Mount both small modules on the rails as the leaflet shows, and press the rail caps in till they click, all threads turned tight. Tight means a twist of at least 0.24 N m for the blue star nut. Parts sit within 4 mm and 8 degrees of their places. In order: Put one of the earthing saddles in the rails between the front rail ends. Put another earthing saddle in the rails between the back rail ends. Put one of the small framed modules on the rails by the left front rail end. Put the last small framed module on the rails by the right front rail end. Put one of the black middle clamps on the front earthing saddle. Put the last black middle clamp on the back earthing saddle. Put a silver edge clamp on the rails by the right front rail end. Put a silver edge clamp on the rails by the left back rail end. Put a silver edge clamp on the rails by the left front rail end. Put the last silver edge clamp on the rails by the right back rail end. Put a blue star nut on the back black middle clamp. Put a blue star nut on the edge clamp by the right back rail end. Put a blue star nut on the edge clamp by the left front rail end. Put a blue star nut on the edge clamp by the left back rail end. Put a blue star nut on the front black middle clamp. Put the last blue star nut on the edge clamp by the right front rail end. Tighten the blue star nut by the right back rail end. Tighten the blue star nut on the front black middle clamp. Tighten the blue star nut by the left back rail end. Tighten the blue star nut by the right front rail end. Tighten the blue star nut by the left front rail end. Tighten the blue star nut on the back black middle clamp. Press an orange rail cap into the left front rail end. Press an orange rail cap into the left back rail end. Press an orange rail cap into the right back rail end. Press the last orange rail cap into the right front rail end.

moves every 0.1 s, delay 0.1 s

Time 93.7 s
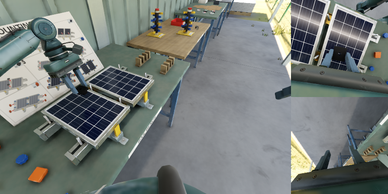C543 R602564319507585552401500513060e635545231 L440585352527596488459500409039e390554295 E508543

L560512506500506499500
L555514505501505499500
L542514503
L529511502500501500500
L514507501
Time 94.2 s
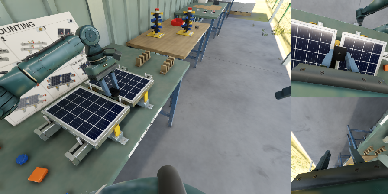C543 R602564319507585552401500513060e635545231 L469592355526596485450500413039e407559308 E508543

hold
hold
hold
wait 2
L501500499
L503501499501500499500
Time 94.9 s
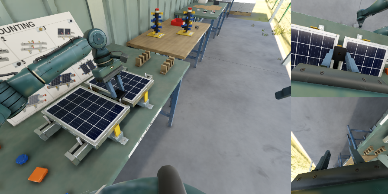C543 R602564319507585552401500513060e635545231 L472593355526595485450500413039e410560309 E508543

L503503499e498500499
L500504500e498500499
L499505500e499500500
L500506500
L500506500
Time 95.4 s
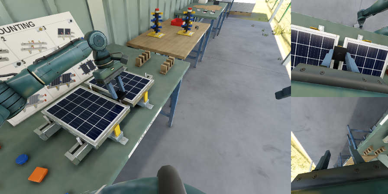C543 R602564319507585552401500513060e635545231 L473595355527595486450501413039e409560308 E508543

L500506500
L500506500
L500505500
L500505500
L500506500
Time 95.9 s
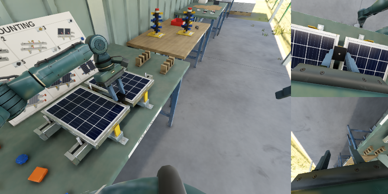C543 R602564319507585552401500513060e635545231 L473598355527595486450501413039e409561308 E508543

L500506500
L500506500
L500506500
L500506500
hold
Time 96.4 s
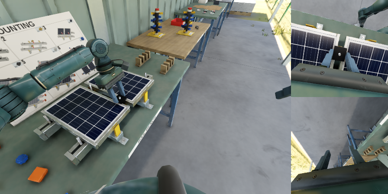C543 R602564319507585552401500513060e635545231 L473601355527595486450501413039e409562307 E508543

hold
hold
L500500500
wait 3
L500501500500500500515
L500502500
hold
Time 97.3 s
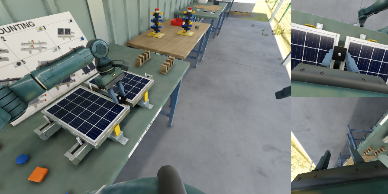C543 R602564319507585552401500513060e635545231 L473601355526595486450501413044e409562307 E508543

hold
hold
hold
L497489500
L490478499500500500506
L472475494
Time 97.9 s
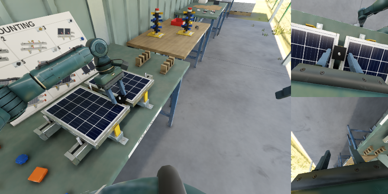C543 R602564319507585552401500513060e635545231 L472599355527595486450501413054e409562307 E508543

L454481487
L443488482500497501500
L440494481500494502500
L440498481501487505500
L439500482502481507500
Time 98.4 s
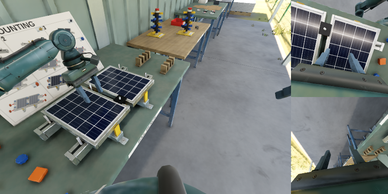C543 R602564319507585552401500513060e635545231 L447592347525596488456501410060e392558297 E508543

L438502482503477507500
L438503482503475507500
L438503482504473507500
L438503483506471507500
L438503483507469506500
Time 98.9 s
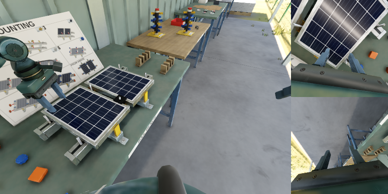C543 R602564319507585552401500513060e635545231 L415593338515599504499504400060e373549272 E508543

L438504483508468505500
L438504483509467504500e492466449
L437504483510467503500
L438504484512466501500
L437505483513466500500
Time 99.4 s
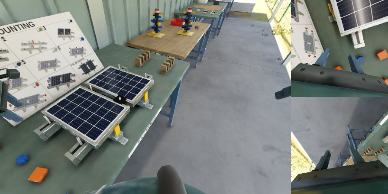C543 R602564319507585552401500513060e635545231 L382595329500597524554521418060e367532245 E508543

L438505483514467498500
L438505483515468497500
L438506483516469496500
L438506483516470495500
L439506483517472493500
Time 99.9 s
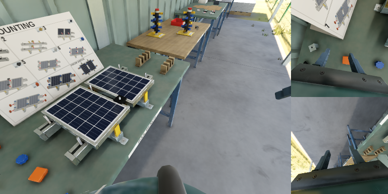C543 R602564319507585552401500513060e635545231 L350598320485588544590531470060e370522228 E508543

L439507484517473492500e501511486
L439508483517475492500
L439508484517477492500
L440509483516479492500
L441511484515481492500
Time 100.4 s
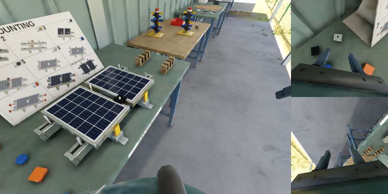C543 R602563319507585552401500513060e635545231 L317602312473575560596517522060e371528222 E508543

L442514485513484493500
L447516488511488494500
L460516493507493496500
L474514497503497498500
L487507499
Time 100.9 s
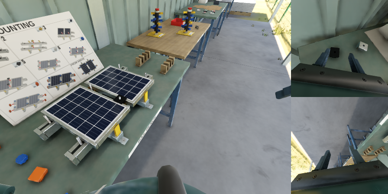C543 R602563319507585552401500513060e635545231 L291609305467566567590500544060e369548227 E508543

L496502500
hold
hold
L497512504500495501500
L494523508500490501500e501513511
